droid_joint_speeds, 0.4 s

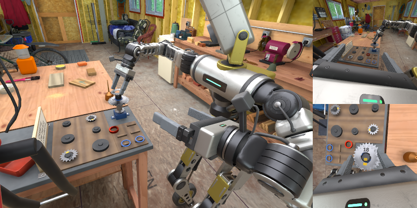R joints 95 100 -86 130 -93 69 18, 376 -370 158, 49 12 -86, 23 -97 -1, 71. L joints 24 55 3 124 -54 59 -51, 374 154 324, 23 -97 -7, -94 -20 -27, 110. Torso joints 413. Base. Camera 573 421 549, -41 -76 -51, -89 46 2

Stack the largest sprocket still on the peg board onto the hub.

[-0.03, -0.02, -0.03, -0.01, -0.02, -0.03, -0.02, 0.43, 0.00, 0.00, 0.00, 0.00, 0.00, 0.00, 0.00, 0.00, 0.000, 0.000, 0.000, 0.000]
